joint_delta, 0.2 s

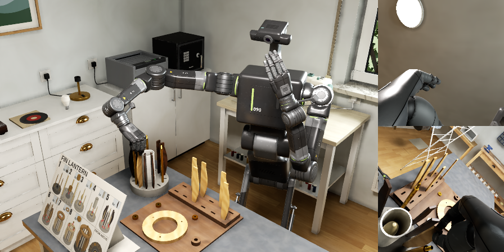R joints 109 68 -121 66 -39 81 86, 443 -458 1060, 0 2 -100, 13 99 2, 0, tips 16 38 124, 16 54 125, 7 45 63, -10 43 56, -22 42 51. L joints 29 -2 -18 136 -60 25 -168, 221 38 1453, -58 -62 53, -65 -4 -76, 96, tips 15 12 123, 21 -106 124, 4 -106 125, -13 -107 122, -28 -104 102. Torso joints 380. Base. Camera 1668 295 1885, -83 -35 -44, -39 92 0

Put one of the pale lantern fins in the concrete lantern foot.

R489497500491504497490500t501509497i502492497m500500500r500500500l501499501 B500500500
